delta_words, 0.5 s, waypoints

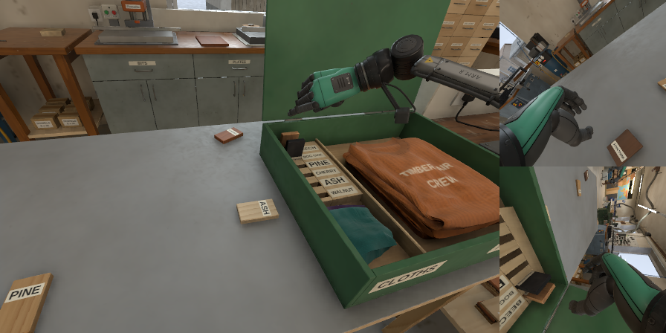R 153 238 530, -31 70 64, -90 0 -43, 42, tips 15 7 124, 15 86 125, 6 44 74, -10 41 66, -21 39 59. L -557 241 12, -6 99 12, 43 13 -90, 35, tips 15 -22 124, 21 -72 125, 4 -71 125, -13 -72 122, -28 -74 109. Base. Head -18 28. Camera 1243, 4 63 78, 100 -6 0

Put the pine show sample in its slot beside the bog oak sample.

R right 0 tipaway 0 open 1t500499500i500500500m500500500r500500500l500500499 L left 1 open 1t500500500i500500500m500501500r500500500l500500500 B489549602
